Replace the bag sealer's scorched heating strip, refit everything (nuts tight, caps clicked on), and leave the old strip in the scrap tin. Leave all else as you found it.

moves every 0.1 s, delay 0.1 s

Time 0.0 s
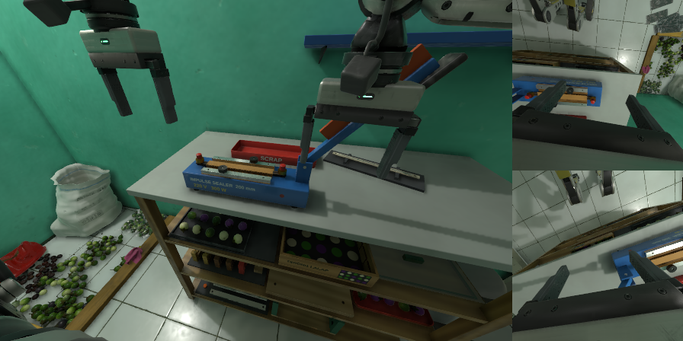C534 R536539312500600500408500538110e587496263 L448524333500600500408500538110e401485280

hold
R500498500 L500497500
R500491500e500491500 L500491500e500491500
R500482500e500482500 L500483500e500482500
R500476500e500477500 L500477500e500477500
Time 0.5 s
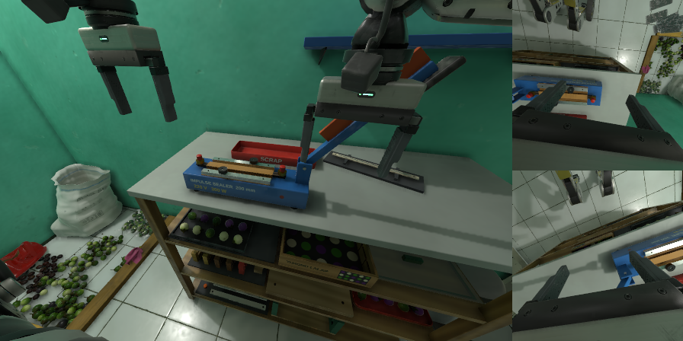C534 R536538311500600500408500538110e587497263 L448524333500600500408500538110e401486280

R500474500e499477500 L500473500e501476500
R500475500e499477500 L500475500e501477500
R500477500e499478500 L500478500e500478500
R500479500e500479500 L500480500e500479500
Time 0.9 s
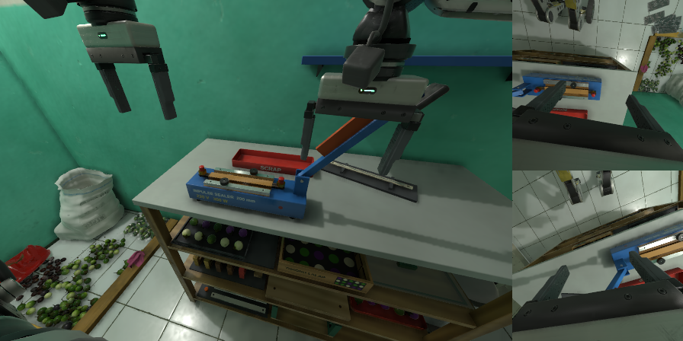C534 R536537312500600500408500538110e587497263 L448523333500600500408500538110e402485280

R500482500e501480500 L500481500e499480500
R500488500e502483500 L500487500e498483500
hold
hold
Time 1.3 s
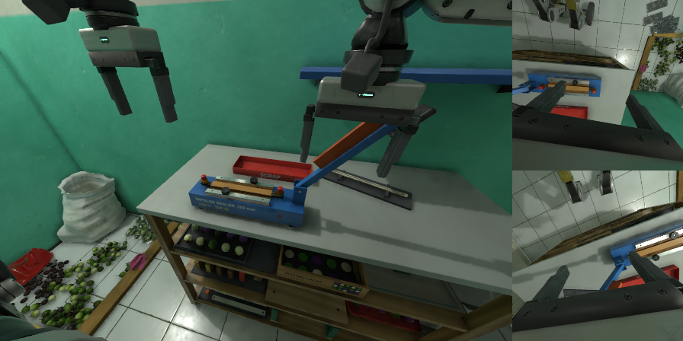C534 R536539312500600500408500538110e587496263 L448524333500600500408500538110e401485280

L500500500
hold
hold
hold
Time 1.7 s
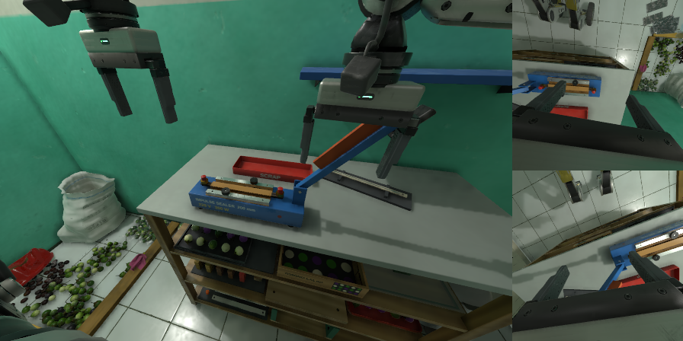C534 R536539312500600500408500538110e587496263 L448524333500600500408500538110e401485280

L498500501500499500500
L493500502501498499500
L486501503501496498500
L479503504501493497500
L474504505501491497500e485512492
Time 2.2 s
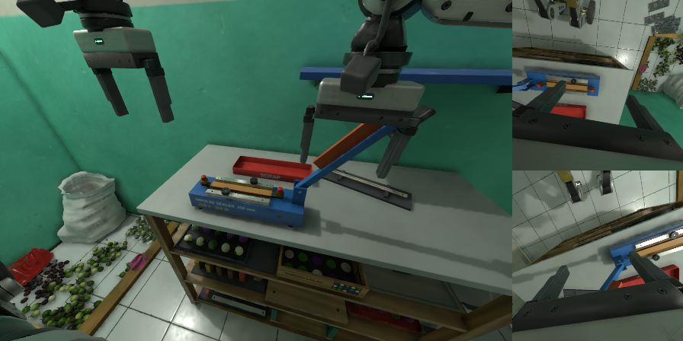C534 R536539312500600500408500538110e587496263 L445524334502600501406501535110e399486280

L470507506501490496500e483515490
L467511506501490495500e480521491
L465516506500489494500e479526492
L466521506499489494500e479530493
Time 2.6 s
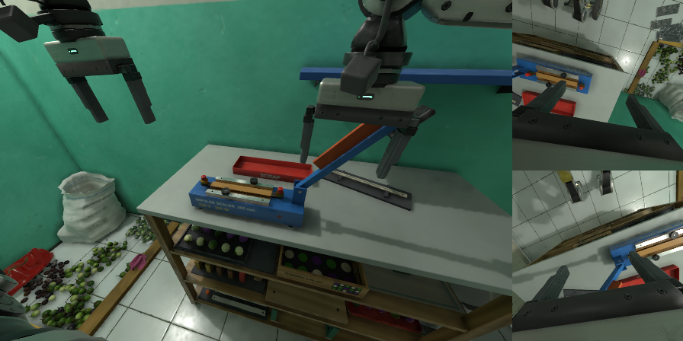C534 R536539312500600500408500538110e587496263 L432528336508600503403507522110e391494276

L469526506499489493500e481534496
L473531506498490493500e483537499
L479536507497492494500e486540503
R500499500 L488540509496494494500e491541510
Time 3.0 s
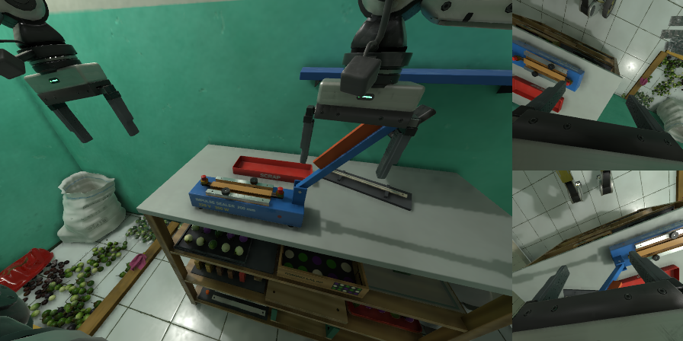C534 R536539312500600500408500538110e587496263 L419538339518598503402518506110e383508274

L497542511495496495500e496540515
L506542513495498496500e500540519
L515539514495500497500e505537523
L524536516496503499500e510534527
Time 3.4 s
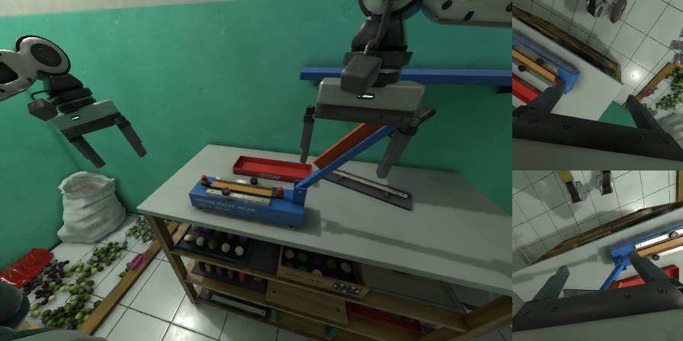C534 R536539312500600500408500538110e587496263 L417556344526597498403526498110e381526280

Re500498500 L529531516497504501500e515528529
L534525517498506502500e518521531
L536518517500507504500e521515531
L537513516501508506500e523510530
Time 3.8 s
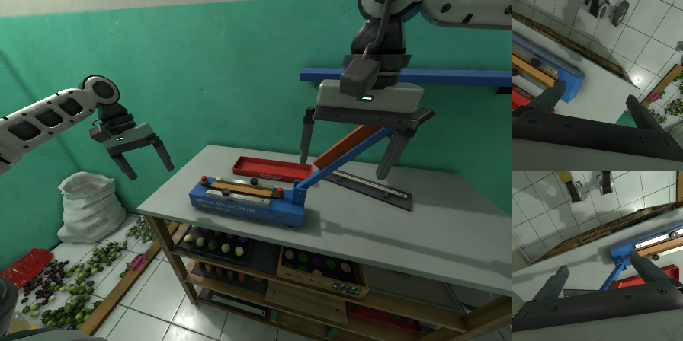C534 R536539312500600500408500538110e587496263 L429570351526596491403526502110e387538292

L536508515502508507500e524505528
L534504515503507507500e524500526
L531500513504506507500e522496522
L527497512505506508500e521492520
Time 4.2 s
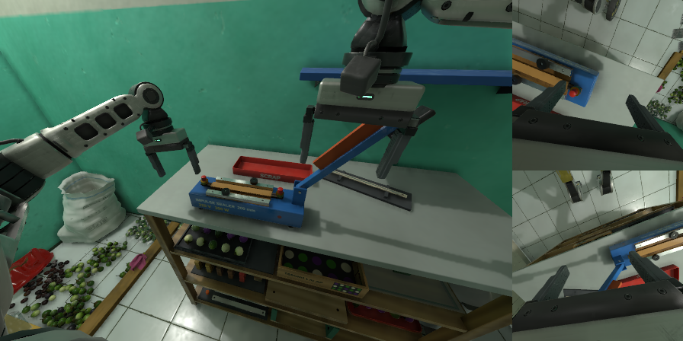C534 R536539312500600500408500538110e587496263 L444574357515599491402516514110e397541305

L522495510505506507500e519491517
L518495508504504506500e516494513
L514496506503503505500e513494510
L510496505503502504500e509493507
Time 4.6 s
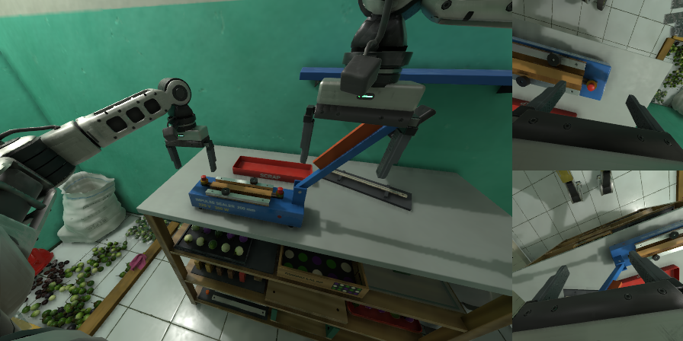C534 R536539312500600500408500538110e587496263 L454572362504600497403504522110e406538312

L506497503502502502500
hold
hold
L500500500
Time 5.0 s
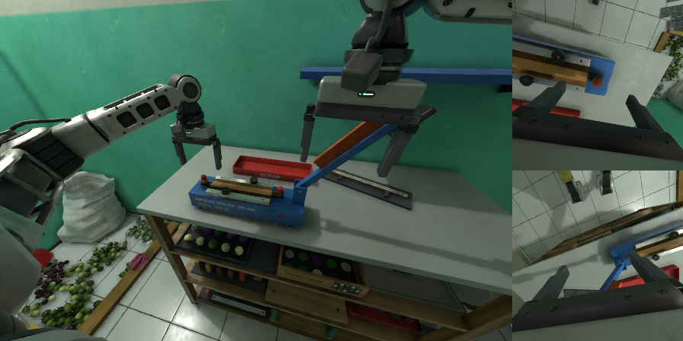C534 R536538312500600500408500538110e587495263 L457570363500600500403500525110e408535314

hold
R499501500500500500460 L500500500500500500460
R492506499503497500460 L500503500500500500460
R483512499507493500460 L501507499500500500460
R472519498511488500460 L501514499500500500460
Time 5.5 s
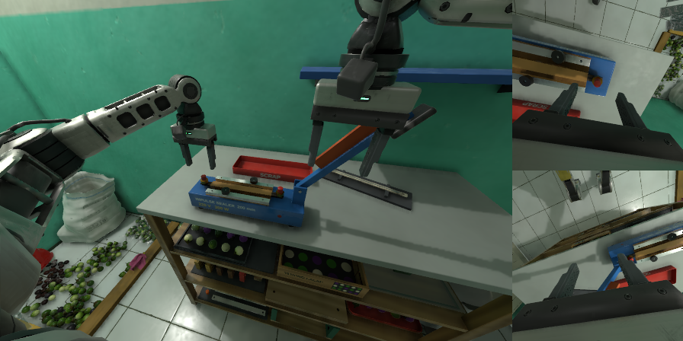C534 R533540311500600503407499535062e587496263 L457571363500600500403500525059e408535314

R464525498513485500460 L500520499
R460529503515483500467 L499521500
R460530509516483500500 L499519500
R464530518516483500500 L500514500
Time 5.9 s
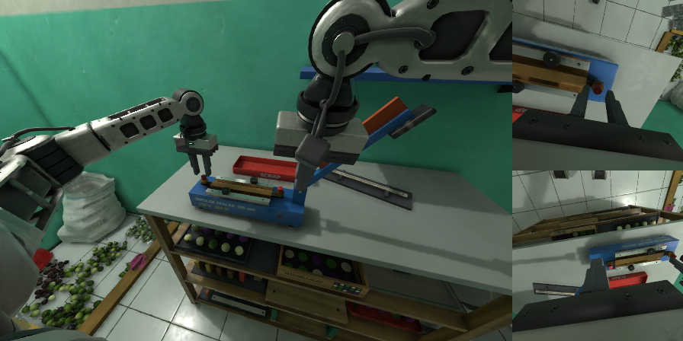C534 R518551312498597523401495513000e584498266 L458579363500600500403500525030e407538313

R469529528516483500500e484511515 L500509500
R475526537516483501500e487514514 L500505500
R480524542516483501500 L500502500
R484524545516483500500
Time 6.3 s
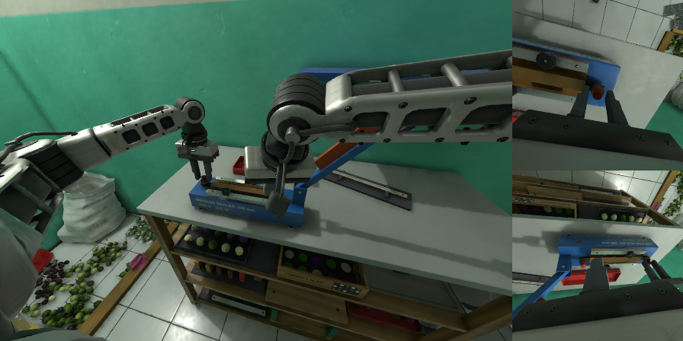C534 R506563325489589543401494486000e578503272 L458583363500600500403500525030e407540313

R486524545516483500500
R489529538512487500500
R493534529507493500500
R496532518504497500500
